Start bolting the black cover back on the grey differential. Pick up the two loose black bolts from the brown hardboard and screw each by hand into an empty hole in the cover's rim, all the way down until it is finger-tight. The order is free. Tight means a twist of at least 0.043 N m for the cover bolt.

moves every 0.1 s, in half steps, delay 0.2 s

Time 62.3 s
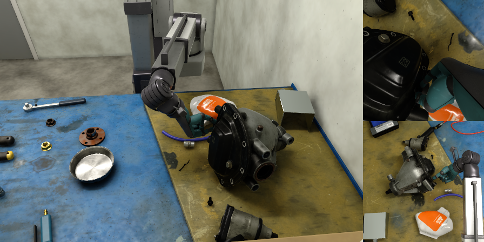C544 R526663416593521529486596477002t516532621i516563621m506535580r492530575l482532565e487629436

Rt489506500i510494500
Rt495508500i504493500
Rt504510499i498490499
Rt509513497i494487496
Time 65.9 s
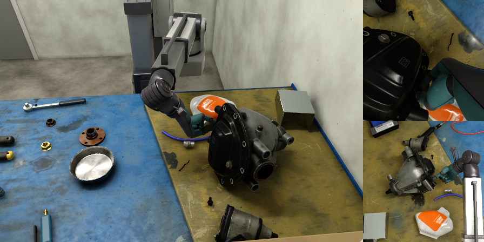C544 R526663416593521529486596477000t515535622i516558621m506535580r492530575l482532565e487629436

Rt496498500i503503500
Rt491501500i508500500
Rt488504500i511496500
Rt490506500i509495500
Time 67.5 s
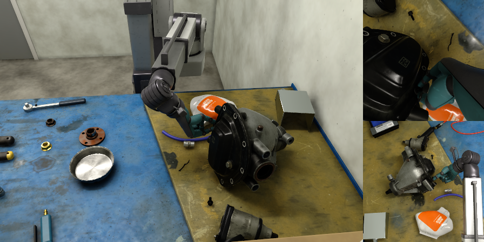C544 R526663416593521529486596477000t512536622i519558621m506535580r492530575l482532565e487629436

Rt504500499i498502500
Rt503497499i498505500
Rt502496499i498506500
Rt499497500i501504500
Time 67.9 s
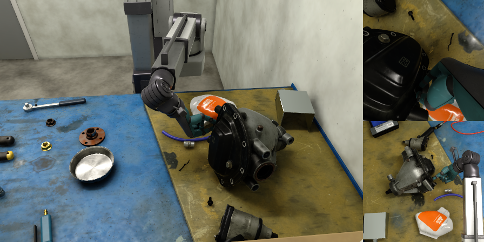C544 R526663416593521529486596477000t515534622i517560621m506535580r492530575l482532565e487629436

Rt493499500i506501500
Rt489503500i510497500
Rt488506500i510495500
Rt494507500i506494500
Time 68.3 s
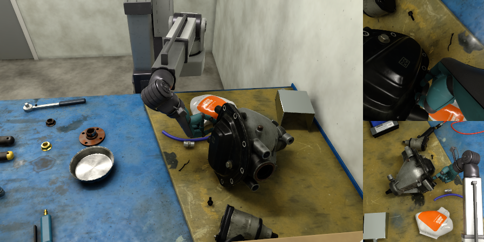C544 R526663416593521529486596477003t512531621i520564621m506535580r492530575l482532565e487629436

Rt502509499i499491499
Rt509512498i495488497
Rt510513497i494487496
Rt510508498i496492497
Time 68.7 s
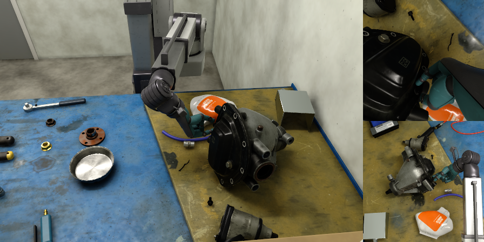C544 R526663416593521529486596477000t505538621i526555621m506535580r492530575l482532565e487629436

hold
Rt510509497i497493497
Rt510510496i496492497
Rt510511495
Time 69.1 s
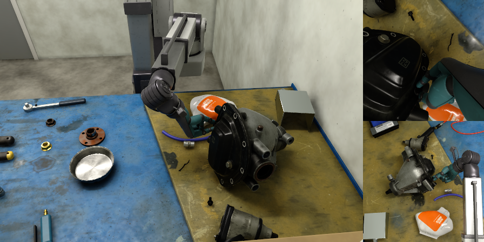C544 R525663416593521529486596477000t508538622i524555621m506535580r492530575l482532565e487629436

Rt510512495i496490496
Rt509513494
hold
Rt507514494
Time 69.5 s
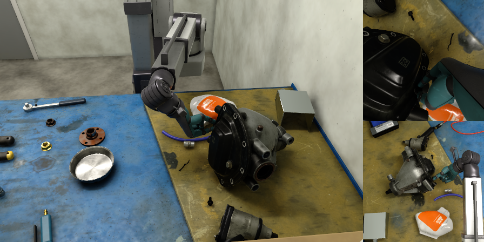C544 R526663416593521529486596477000t512536622i518558622m506535580r492530575l482532565e487629436

Rt502498499i499503500
Rt502496499i499506500
Rt500496500
Rt496498500i504503500
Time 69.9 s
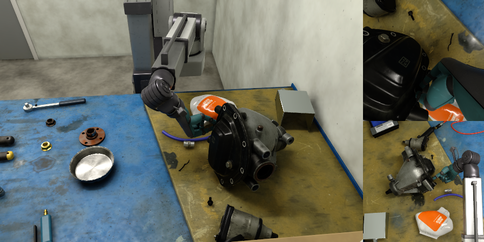C544 R526663416593521529486596477000t515534621i516560621m506535580r492530575l482532565e487629436

Rt490501500i509499500
Rt488505500i511496500
Rt492507500i508494500
Rt499508499i502492499
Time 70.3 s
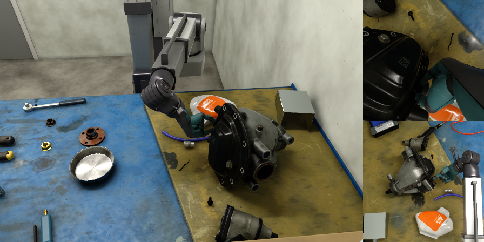C544 R526663416593521529486596477002t509532621i523563622m506535580r492530575l482532565e487629436

Rt506511498i496489498
Rt510513497i494487496
Rt510508499i495492498
Rt510508498
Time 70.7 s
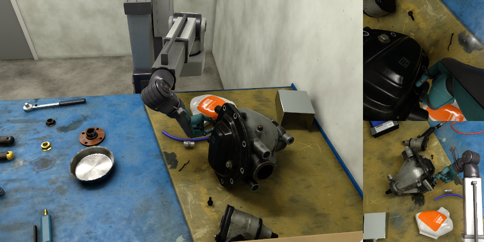C544 R526663416593521529486596477000t506539621i526554621m506535580r492530575l482532565e487629436

hold
Rt510510496i497492497
Rt510511495i496492496
Ri496491496
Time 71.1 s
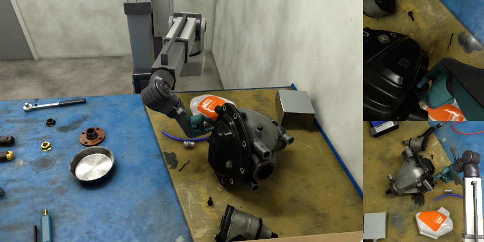C544 R525663416593521529486596477000t508538622i523555621m506535580r492530575l482532565e487629436

Rt510512495
Ri499489496
Rt508514494
Rt503500499i498502500
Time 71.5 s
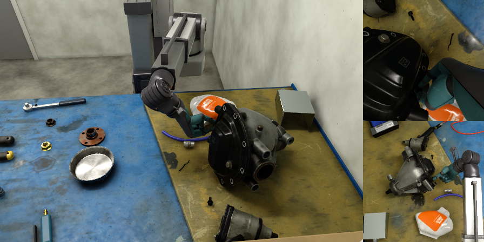C544 R525663416593521529486596477000t513536622i518558621m506535580r492530575l482532565e487629436

Rt502497499i498505500
Rt501496499i498506500
Rt498497499i502504500
Rt492500500i507501500
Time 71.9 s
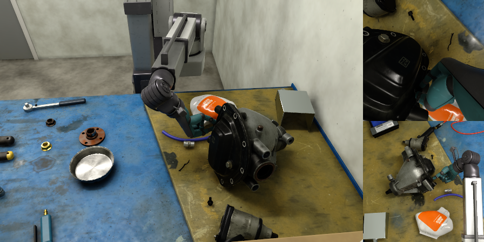C544 R526663416593521529486596477000t516533621i516561621m506535580r492530575l482532565e487629436

Rt489504500i511497500
Rt489506500i510494500
Rt495507500i504493500
Rt504510499i498490498
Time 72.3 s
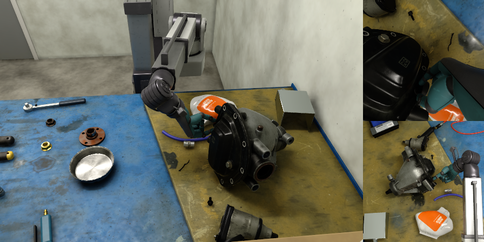C544 R526663416593521529486596477000t507533621i525562621m506535580r492530575l482532565e487629436

Rt509512498i494488497
Rt512509498
hold
Rt510509497i497493497
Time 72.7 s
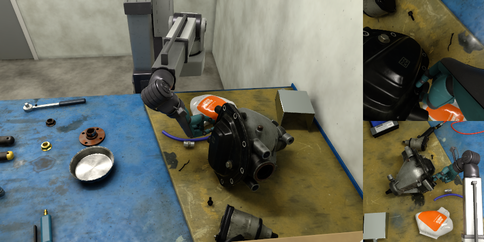C544 R526663416593521529486596477000t507539621i525554621m506535580r492530575l482532565e487629436

Ri496493497
Rt510510496i496492497
Rt510511495i496491496
hold
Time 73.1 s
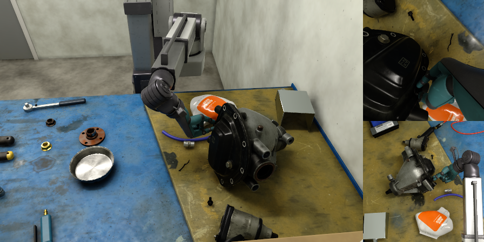C544 R525663416593521529486596477000t509538622i522556621m506535580r492530575l482532565e487629436

Rt509513494i498489496
hold
Rt503500499i498502500
Rt502498499i499504500
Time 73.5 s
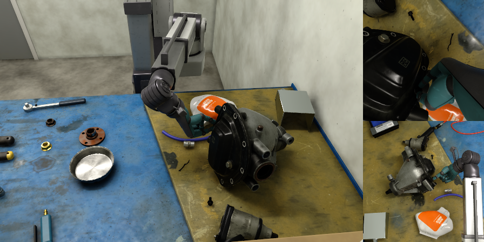C544 R525663416593521529486596477000t514535622i517558621m506535580r492530575l482532565e487629436

Rt501496499i499506500
Rt499497500i500504500
Rt494499500i505502500
Rt490503500i510498500
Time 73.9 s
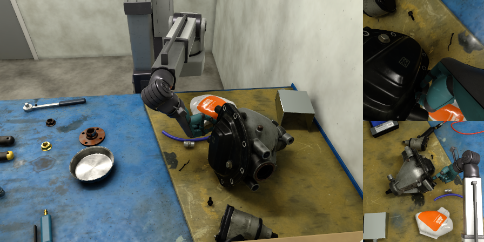C544 R526663416593521529486596477002t516532621i516562621m506535580r492530575l482532565e487629436

Rt489506500i511495500
Rt493507500i507494500
Rt500508499i500492499
Rt507511498i495489497
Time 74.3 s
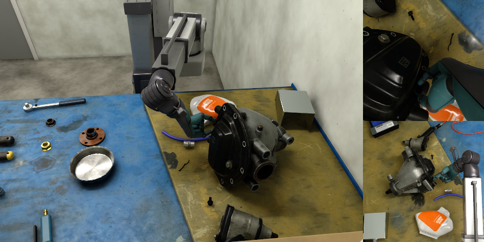C544 R526663416593521529486596477000t505535621i527560622m506535580r492530575l482532565e487629436

Rt510513497i494487496
Rt510508499i496492498
Rt510508498
Rt510509497i497493497
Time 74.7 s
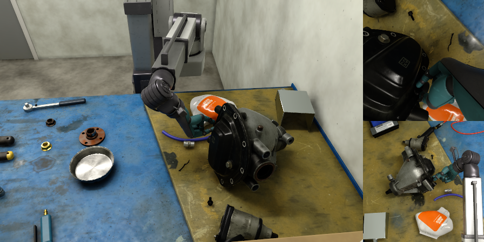C544 R525663416593521529486596477000t507539621i525554621m506535580r492530575l482532565e487629436

Rt510510496i496493497
Rt510510495i496492496
Rt510511495i496490496
hold
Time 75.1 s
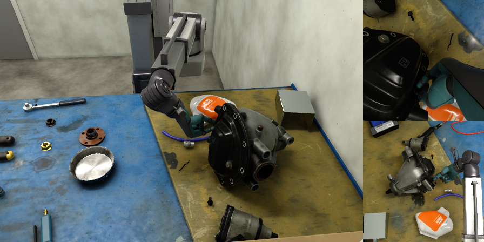C544 R525663416593521529486596477000t510538622i522556621m506535580r492530575l482532565e487629436

Ri499489497
Rt507514494
Rt503499499i499503500
Rt502496499i498507500
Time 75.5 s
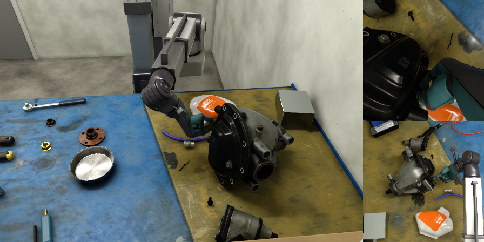C544 R525663416593521529486596477000t514536622i517558621m506535580r492530575l482532565e486629436

Rt502496499i499507500
Rt497498500i503504500
Rt491501500i508500499
Rt488504500i511496499
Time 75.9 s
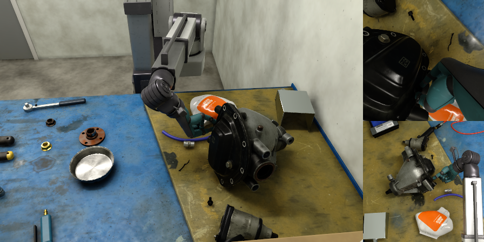C544 R526663416593521529486596477002t516532621i516563622m506535580r492530575l482532565e487629436

Rt490506500i509494500
Rt497508500i503493500
Rt505510499i496490498
Rt510513497i494487496
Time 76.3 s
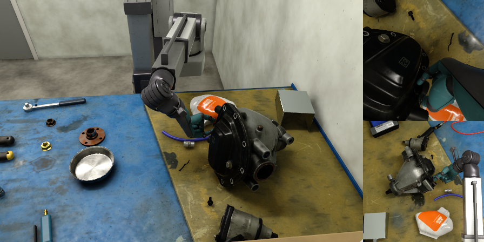C544 R526663416593521529486596477000t503536621i528559622m506535580r492530575l482532565e487629436

Rt511509498i495491497
Rt510508498
hold
Rt510510496i497492497
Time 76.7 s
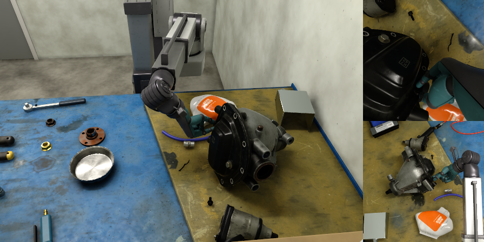C544 R525663416593521529486596477000t507539622i524555621m506535580r492530575l482532565e487629436

Ri496491496
Rt509511495
Rt509512494i497489496
hold
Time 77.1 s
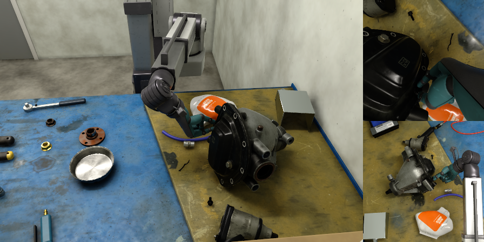C544 R525663416593521529486596477000t511537622i520557621m506535580r492530575l482532565e487629436

Rt508514494
Rt503500499i499502500
Rt502497499i499505500
Rt502496499i499506500
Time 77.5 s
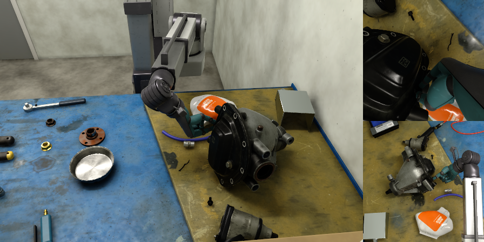C544 R525663416593521529486596477000t514535622i517558621m506535580r492530575l482532565e487629436

Rt499497500i501504500
Rt493499500i506501500
Rt489503500i510497500
Rt488506500i510495500
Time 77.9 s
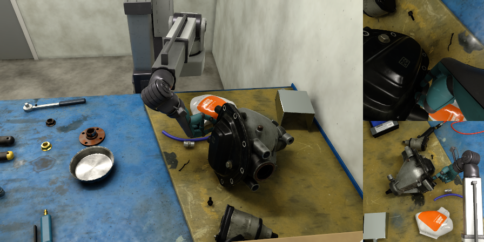C544 R526663416593521529486596477003t515531621i517564621m506535580r492530575l482532565e487629436

Rt494507500i505494500
Rt502509500i499491499
Rt509512498i495488497
Rt510513497i494488496
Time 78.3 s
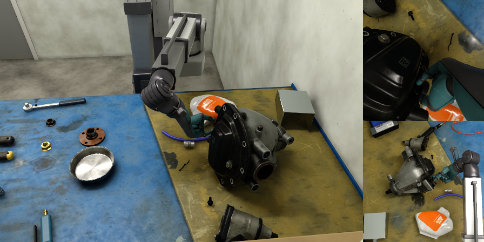C544 R526663416593521529486596477000t503537621i527558622m506535580r492530575l482532565e487629436

Rt510508498i496492497
Ri497493498
Rt510509496i497493497
Rt510510496i497492497
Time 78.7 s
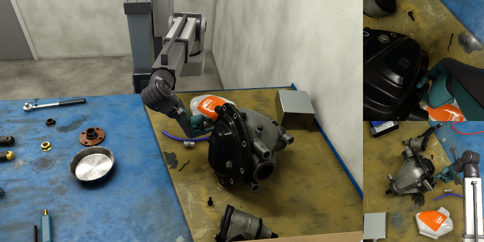C544 R525663416593521529486596477000t508538622i523555621m506535580r492530575l482532565e487629436

Rt509511495i496491496
Rt509512495
Rt509513494i498489496
hold
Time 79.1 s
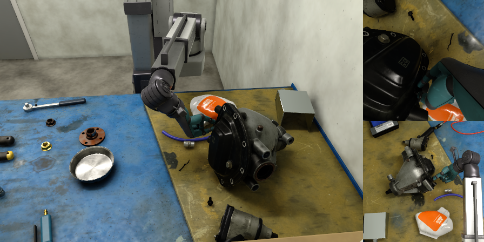C544 R525663416593521529486596477000t511536622i519557621m506535580r492530575l482532565e487629436

hold
Rt502498499i499504500
Rt502495499i499507500
Rt500496499
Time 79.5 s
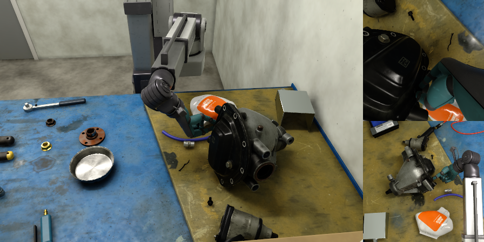C544 R525663416593521529486596477000t515535622i517558621m506535580r492530575l482532565e487629436

Rt495498500i503503500
Rt490502500i508499500
Rt488505500i511495500
Rt492507500i508494500
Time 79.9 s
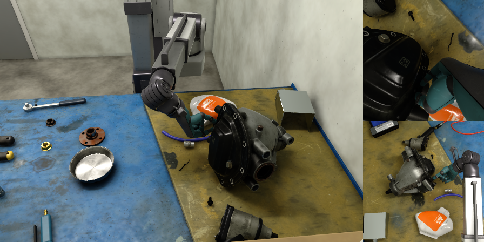C544 R526663416593521529486596477003t513531621i518564621m506535580r492530575l482532565e487629436

Rt499508500i502492500
Rt507511499i496489498
Rt510513497i494487496
Rt510509498i495492497
